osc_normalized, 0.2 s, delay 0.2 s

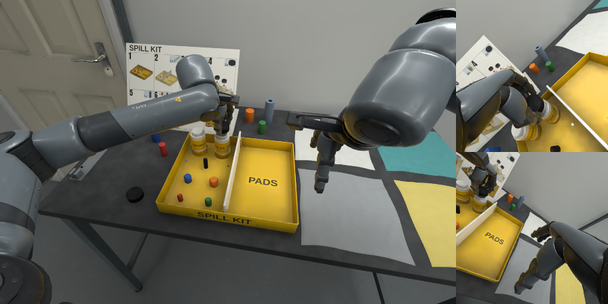R 465 -60 214, 0 0 -100, 100 0 0, 96, tips 17 -13 122, 29 106 123, 6 107 125, -18 107 121. L 638 200 127, 0 -1 -100, -100 4 0, 39, tips 16 -18 123, 26 -73 125, 6 -74 125, -14 -67 121. Base. Head 17 43. Camera 130 24 522, 69 22 -69, 30 -95 0

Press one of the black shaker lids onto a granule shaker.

[0.000, 0.000, 0.000, 0.000, 0.000, 0.000, -1.00, 0.000, 0.000, 0.000, 0.000, 0.000, 0.000, 0.000, 0.000, 0.000, 0.000, 0.000, 0.000, -0.002, -0.001, -0.003, 0.000, 0.000, 0.000, 0.50, 0.000, 0.000, 0.000, 0.000, 0.000, 0.000, 0.000, 0.000, 0.000, 0.000, 0.000, 0.000, 0.000, 0.000, 0.000, 0.000, 0.000]
